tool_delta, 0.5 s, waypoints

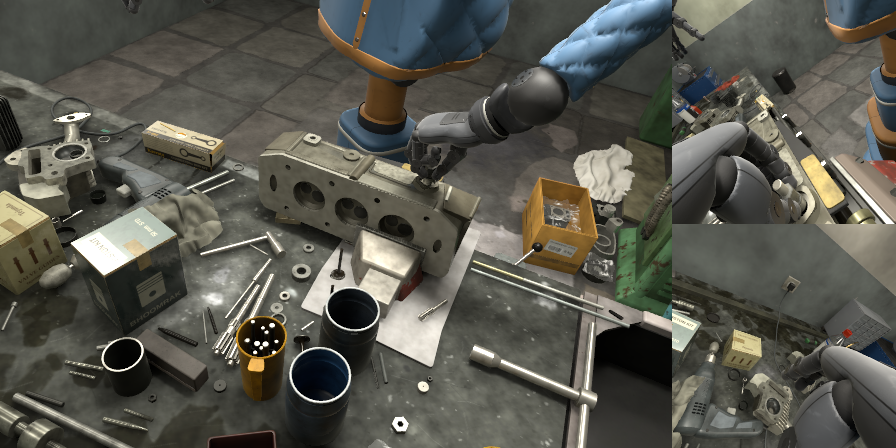R -236 280 800, 0 100 0, -87 0 -49, 96, tips 17 -13 122, 29 106 124, 6 107 125, -18 107 121. L 199 459 649, 0 99 11, 86 6 -50, 6, tips 16 -34 124, 25 -60 125, 6 -54 124, -14 -43 56. Camera 647, 6 68 73, 100 -9 0

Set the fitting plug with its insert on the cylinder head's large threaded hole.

R500500500500500500500 L500500503500500500494t503483494i499513495m500504498r500500500
